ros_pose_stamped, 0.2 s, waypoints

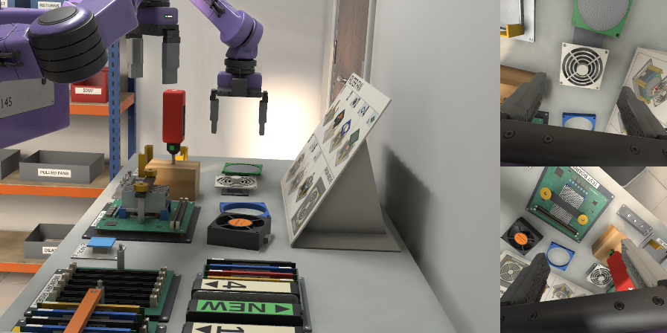R 354 70 272, 0 0 -100, -87 50 0, 94. L 455 312 137, 0 0 -100, 97 26 0, 94. Base. Camera 850 -1095 415, -24 94 -24, 97 26 4
right_pose: {position: {x: 0.3539, y: 0.0698, z: 0.2720}, orientation: {x: -0.501, y: 0.866, z: 0.001, w: 0.001}}
right_gripper: {position: 0.0940}
left_pose: {position: {x: 0.4555, y: 0.3118, z: 0.1365}, orientation: {x: -0.610, y: -0.792, z: 0.000, w: 0.000}}
left_gripper: {position: 0.0940}
base: {forward: 0.0000, left: 0.0000, turn_left: 0.000}

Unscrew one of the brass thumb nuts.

right_pose: {position: {x: 0.3527, y: 0.0723, z: 0.2718}, orientation: {x: -0.497, y: 0.868, z: 0.002, w: -0.002}}
left_pose: {position: {x: 0.4553, y: 0.3127, z: 0.1366}, orientation: {x: -0.610, y: -0.792, z: 0.000, w: -0.001}}
base: {forward: 0.0000, left: 0.0000, turn_left: -0.019}
